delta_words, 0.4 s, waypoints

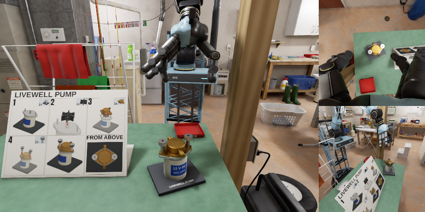R 84 103 516, -6 86 -50, -99 1 13, 111, tips 0 -68 176, 30 122 159, 0 66 178, -30 122 159. Base. Camera 1316, 0 36 93, 100 1 0

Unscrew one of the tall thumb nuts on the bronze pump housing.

R right 3 down 2 near 9 tipaway 2 close 8t500505500i500503497m500495500r500503497 B500500500
